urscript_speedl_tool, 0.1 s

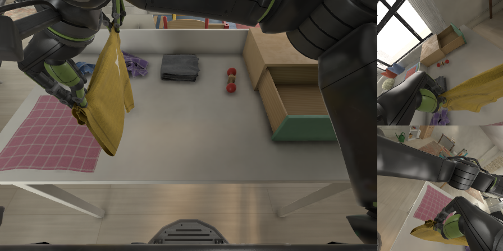R -208 236 227, 0 100 0, -98 0 18, 1, tips 15 36 125, 21 51 126, 8 52 126, -13 48 122, -28 49 109. L -208 238 514, -1 100 0, -97 0 -23, 0, tips 16 -39 124, 22 -53 126, 2 -48 124, -12 -47 122, -28 -49 109. Base. Head 0 54. Camera 1375, 0 81 59, 100 0 0

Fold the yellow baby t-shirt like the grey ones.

speedl(in_tool([-0.019, -0.098, 0.058, -0.01, 0.00, -0.08]), a=5) # right
rq_move(255) # right
set_thumb([0.000, 0.000, 0.000]) # right
set_index([0.000, 0.000, 0.000]) # right
set_middle([0.000, 0.000, 0.000]) # right
set_ring([0.000, 0.000, 0.000]) # right
set_little([0.000, 0.000, 0.000]) # right
speedl(in_tool([0.019, -0.102, 0.048, 0.00, 0.00, 0.22]), a=5) # left
rq_move(255) # left
set_thumb([0.000, 0.000, 0.000]) # left
set_index([0.000, 0.000, 0.000]) # left
set_middle([0.000, 0.000, 0.000]) # left
set_ring([0.000, 0.000, 0.000]) # left
set_little([0.000, 0.000, 0.000]) # left
set_base([0.000, 0.000, 0.00])
set_head([0.00, 0.00])
